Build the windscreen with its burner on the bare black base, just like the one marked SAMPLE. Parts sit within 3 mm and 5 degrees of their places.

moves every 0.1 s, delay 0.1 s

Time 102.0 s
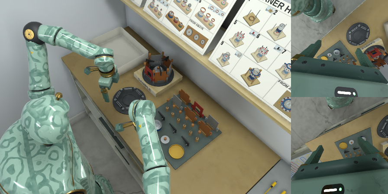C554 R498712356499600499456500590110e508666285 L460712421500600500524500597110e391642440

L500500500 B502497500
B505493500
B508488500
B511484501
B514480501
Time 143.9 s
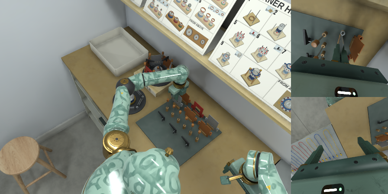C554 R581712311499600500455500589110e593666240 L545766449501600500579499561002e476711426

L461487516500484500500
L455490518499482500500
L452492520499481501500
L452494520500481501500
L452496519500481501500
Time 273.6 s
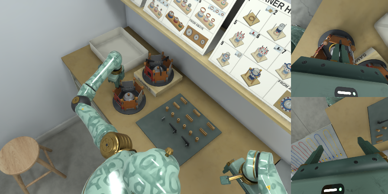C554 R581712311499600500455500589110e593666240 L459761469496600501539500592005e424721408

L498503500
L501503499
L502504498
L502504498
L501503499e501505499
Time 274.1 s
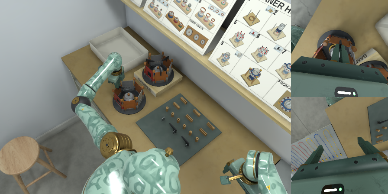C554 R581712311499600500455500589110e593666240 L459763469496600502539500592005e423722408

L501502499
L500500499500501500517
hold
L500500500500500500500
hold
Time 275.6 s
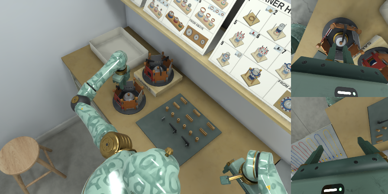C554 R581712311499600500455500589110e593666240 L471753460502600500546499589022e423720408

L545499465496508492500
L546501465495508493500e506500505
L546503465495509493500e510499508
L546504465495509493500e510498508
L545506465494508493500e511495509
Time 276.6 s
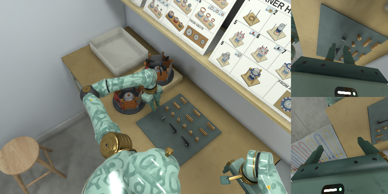C554 R581712311499600499455500589110e593666240 L517758424521596480570500571025e434713417

L543513466494508494500
L541516468494508494500
L534518473495506495500
L526519480496505496500
Re500500499 L515519489498503497500e516502504
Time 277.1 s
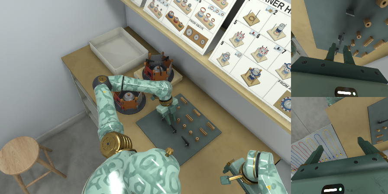C554 R581712311499600499455500589110e593666240 L537766407525591467579501561025e450703423

L507518495e507507502
L502511499
L501503500500500499500
hold
hold
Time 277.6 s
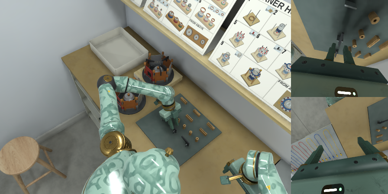C554 R581712311499600500455500589110e593666240 L540772405526590465580500560025e455704425

L499506500
L499511500
L500512500501500500500
L500510500
L500507500
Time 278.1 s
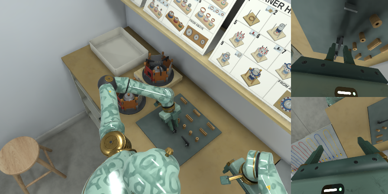C554 R581712311499600500455500589110e593666240 L540776405526590466580499560025e456705425

L499504500
L499502500
hold
hold
L500499500500500500475
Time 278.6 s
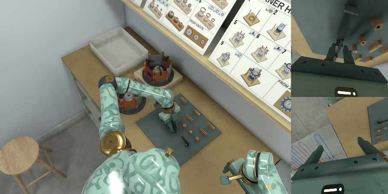C554 R581712311499600500455500589110e593666240 L540778405526590466580499560025e456705425

hold
hold
hold
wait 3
L500497499
L500490499
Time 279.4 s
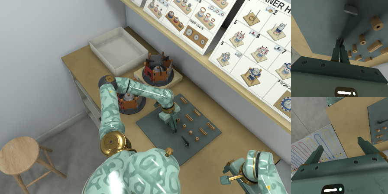C554 R581712311499600500455500589110e593666240 L540778405526590466580499560005e456705425

L499482500
L496477503499497500500
L492474509499493500500
L485473519500487500500
L478474528500481500500
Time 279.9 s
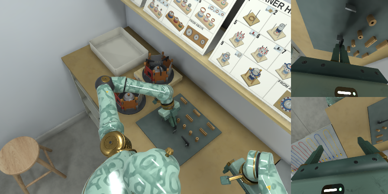C554 R581712311499600500455500589110e593666240 L538769407528590467577499564005e452705424

L473477535500476500500
L470480539500473501500
L468482542500471501500
L467483543500471501500
L466484543500470501500e477512484
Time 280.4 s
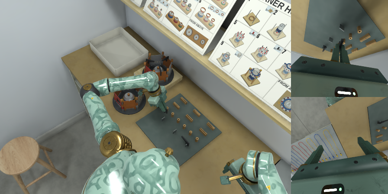C554 R581712311499600500455500589110e593666240 L525757426539590482543500590005e433711416

L465486543500470501500e482512486
L465487544501470501500e485508488
L464489545501470501500e488504490
L463491545500469501500e491504492
L463494545500469501500
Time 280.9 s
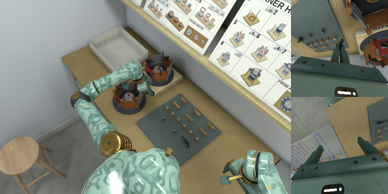C554 R581712311499600500455500589110e593666240 L507750448542591504491500600005e423716409

L465499542501471501500
L468504538501474501500
L475509529500479501500e498501498
L483514520500486501500e500505499
L491517511501492500500e499505498
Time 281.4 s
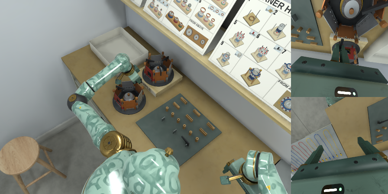C554 R581712311499600500455500589110e593666240 L490750469535591522446500584005e421716407

L496517505
L498511501
hold
hold
hold
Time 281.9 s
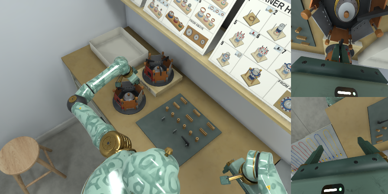C554 R581712311499600500455500589110e593665240 L488757472533591525440499580005e420717406

hold
L501502500
L502504500
L501505500
L500505500
L499505500
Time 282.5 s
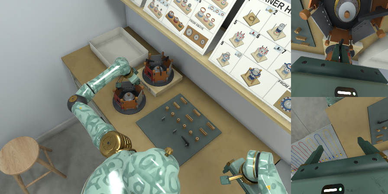C554 R581712311499600500455500589110e593665240 L489758472533591525440499580005e420717406

L499505500
L500505500
L501505500
L502504501
L501503501
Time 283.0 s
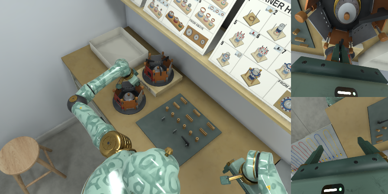C554 R581712311499600500455500589110e593665240 L489761472533591525440499580005e420718406

L501502500
L500503500
L498504499500500500500
L498504499
L498503499
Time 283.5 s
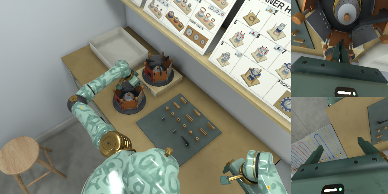C554 R581712311499600500455500589110e593665240 L488763472533591525440499580005e420718406

hold
L499500499500500500517
hold
L500500500
hold
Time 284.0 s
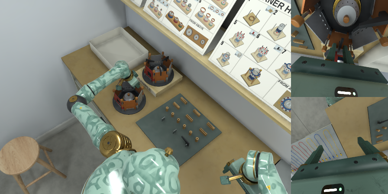C554 R581712311499600500455500589110e593665240 L488764472533591525440499580022e420718406

hold
hold
L500490500
L500481499e501501501
L502477496500502500500
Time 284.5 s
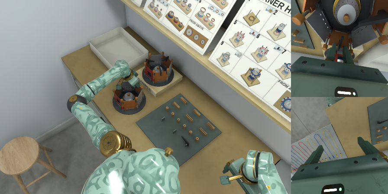C554 R581712311499600500455500589110e593665240 L488762472533591525440499580022e420717406

L506477492499504501500
L512481485499508502500
L518487478499511502500
L523493471498515503500
L527497466498517504500e508497507
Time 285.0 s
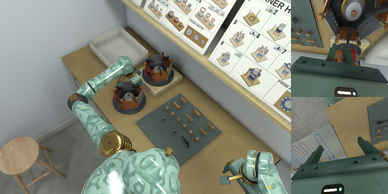C554 R581712311499600500455500589110e593665240 L494752465534592520451499587022e421716407

L528500463498519504500
L528501463498519504503
L528502463498519504500
L528503463498519504500
L528502463499519504500
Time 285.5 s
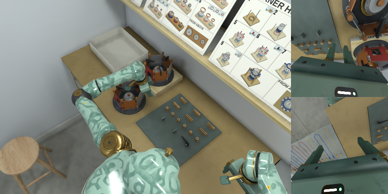C554 R581712311499600499455500589110e593666240 L509753446531595506483499599025e426713411

L528502463499519504500
L528502463499518504500
L527503464499518504500
L527504464500519504500
L527504464501519504500
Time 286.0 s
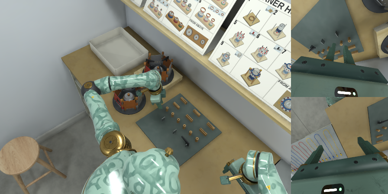C554 R581712311499600499455500589110e593665240 L523755426523597496517500599025e437707418

L528504464501518503500
L528504465501518503500
L527505465501518504500e541487511
L527506465502519504500e542486509
L527507466502519503500e544487506
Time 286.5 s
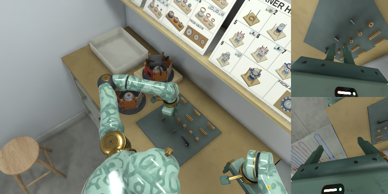C554 R581712311499600499455500589110e593665240 L537758407514599492548500588025e456702425

L527509465502518503500
L527510466502518503500
L526513467502518502500
L522516472502515502500
L517518478502511501500
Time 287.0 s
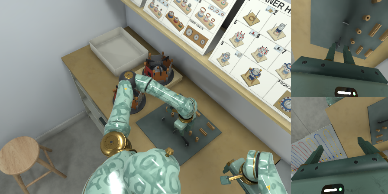C554 R581712311499600500455500589110e593666240 L551764390505600493574501567025e481698426

L511519487501507500500
L505517494
L501510498500501500500
hold
L499500500
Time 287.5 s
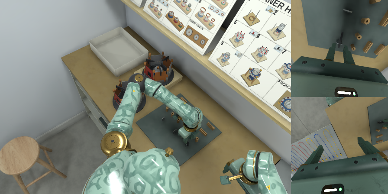C554 R581712311499600499455500589110e593666240 L555771385504600494580501560025e492701424

hold
L499501500
L500505500501500499500
L500510500
L500512500
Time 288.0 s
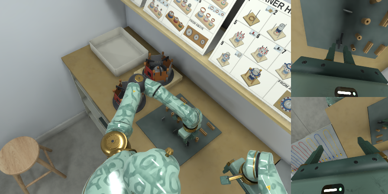C554 R581712311499600500455500589110e593666240 L555773385504600495580499560025e492701424

L500511500
L500507500
L499504500
L499502500
hold
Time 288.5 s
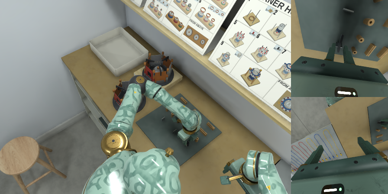C554 R581712311499600500455500589110e593666240 L555778385504600495580499560025e492704424

hold
L500499500500500500475
hold
hold
hold
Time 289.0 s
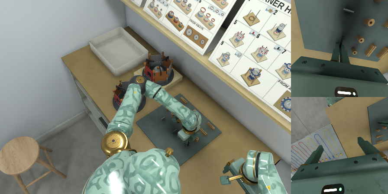C554 R581712311499600500455500589110e593666240 L555778385504600495580499560005e492704424

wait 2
L500499499
L500497499
L500489499
L499481500
L495477502500501500500
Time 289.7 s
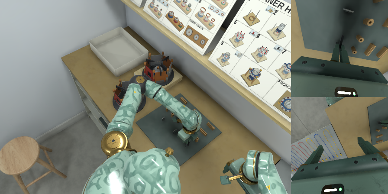C554 R581712311499600499455500589110e593666240 L555776385504600495580499560005e492703424

L490477506500502500500
L480477514500504501500
L470478522500506501500
L462479528500507500500
L457482531500508501500
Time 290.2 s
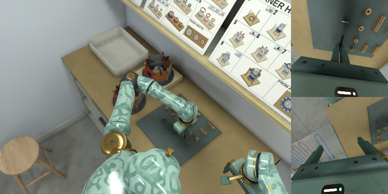C554 R582712311499600500455500589110e593666240 L547764391504600495583499555005e481699426

L455485533500508501500
L455487533501509501500
L455489533501509501500
L454490533501509501500
L454491534501508501500
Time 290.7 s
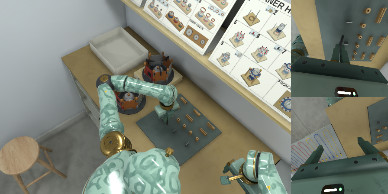C554 R581712311499600500455500589110e593666240 L525756408504600495591499542005e452703424

L454491534501508501500
L454492534500509501500
L454492534500509501500
Re500499500 L454492535501509501500e474514482
L454493535501508501500e478514483
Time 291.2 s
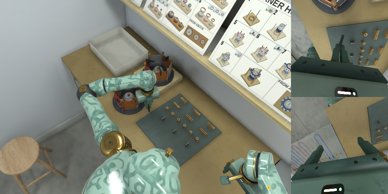C554 R581712311499600500455500589110e593666240 L502752426503600495596499528005e430710414

L456496533501508501500e482512485
L458499531501508502500e485509487
L467504525501506501500e490510490
L476509518501504501500
L486514510501503501500
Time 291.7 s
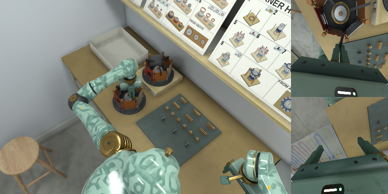C554 R581712311499600500455500589110e593666240 L481750442502600495599499514005e421717407

L493516505
L498511502
L499504500
hold
hold
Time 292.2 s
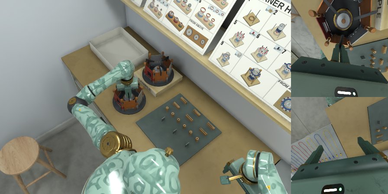C554 R581712311499600500455500589110e593666240 L477756445501600496599500512005e420720405

hold
L500502500
L500504500
L499505500
L499505500
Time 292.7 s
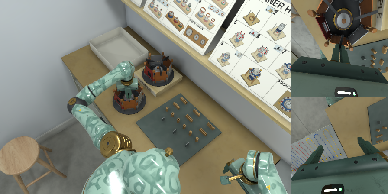C554 R581712311499600500455500589110e593666240 L477758445501600496599500512005e420720405

L500505500
L500505500
L500505499
L500504498
L500504496
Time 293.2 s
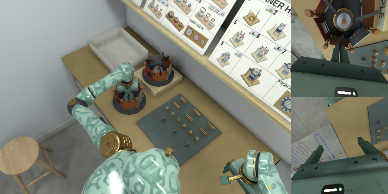C554 R581712311499600500455500589110e593666240 L477760445501600496599500512005e420721405

L500503496
L500503498
L500503500
L499503501e502506500
L499503502e502506500
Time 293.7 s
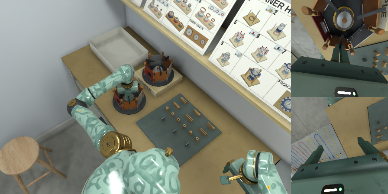C554 R581712311499600500455500589110e593666240 L477763444501600496599500512005e419722404

L499504502e501503500
L500503501
L500501500500500500517
hold
hold
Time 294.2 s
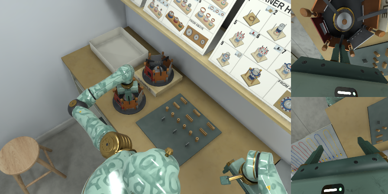C554 R581712311499600500455500589110e593666240 L477764445501600496599500512020e420724404

hold
hold
hold
hold
L499491500
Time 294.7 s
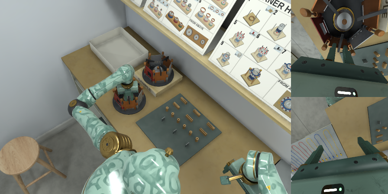C554 R581712311499600500455500589110e593666240 L477764445501600496599500512022e420723404

L499482501501498500496
L497478506501492500500
L493480511501485500500
L488483517501477500500e501491503
L485487521501471500500e502494503
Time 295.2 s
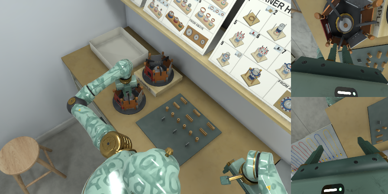C554 R581712311499600500455500589110e593666240 L475755448501600498596499527018e420719405

L483491524501468501500e502494503
L483494524501467501500e502491504
L483497524501466501500e503493504
L484500524501468501500e504496504
L485504521501472501500e505497505
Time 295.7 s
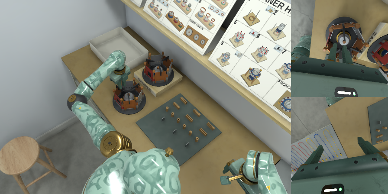C554 R581712311499600500455500589110e593666240 L466752461501600500565500576018e421715407

L488508516501478501500
L492512510501485501500
L496514505501492501500
L498509502
L499503500
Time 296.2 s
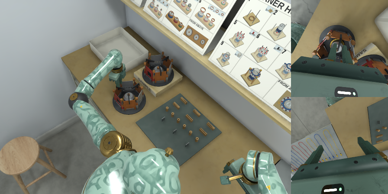C554 R581712311499600500455500589110e593666240 L462757468500600501539500592018e422715408

hold
hold
L500506500
L500513500
L500516499
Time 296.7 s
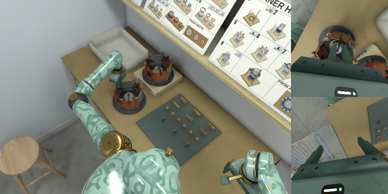C554 R581712311499600500455500589110e593666240 L462759468500600501540499592018e422715408

L500514499
L499512500
L498509500
L497505501
L496501501
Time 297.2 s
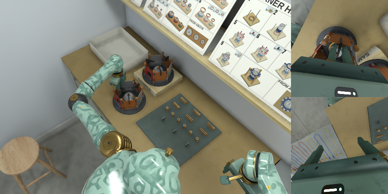C554 R581712311499600500455500589110e593666240 L462766468500600501540499592018e421717407

L495499501e499504498
L495499501e499504498
L496500501e500501500
Le500500500
L501499500
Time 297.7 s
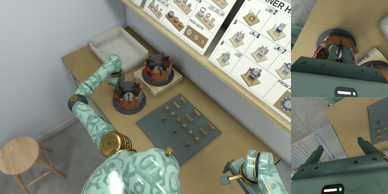C554 R581712311499600500455500589110e593666240 L460766469500600501540499592018e421718407

L502499499
hold
L501500499
L501500499
L502499499
